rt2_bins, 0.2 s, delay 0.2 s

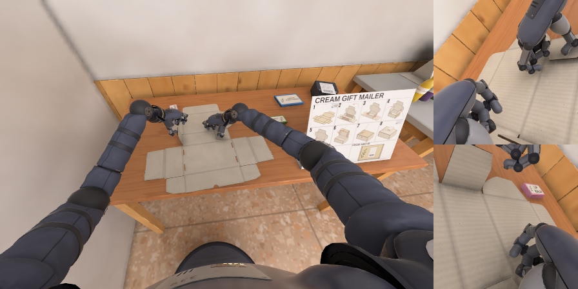R 669 -57 790, 7 7 -99, 65 75 10, 29, tips 16 17 107, 16 78 107, 6 43 75, -10 40 66, -21 39 59. L 657 101 852, 8 -7 -99, -75 66 -11, 27, tips 19 -19 106, 16 -78 108, 6 -43 75, -10 -40 66, -22 -39 59. Base. Head -7 51. Camera 121 -10 1370, 63 -8 -77, -12 -99 0

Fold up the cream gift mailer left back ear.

0 128 128 128 128 128 128 172 128 128 128 128 128 128 128 128 128 128 128 128 128 128 128 129 109 120 128 128 128 178 127 129 128 128 128 128 128 128 128 128 128 128 128 128 128 128 128 128 128 128
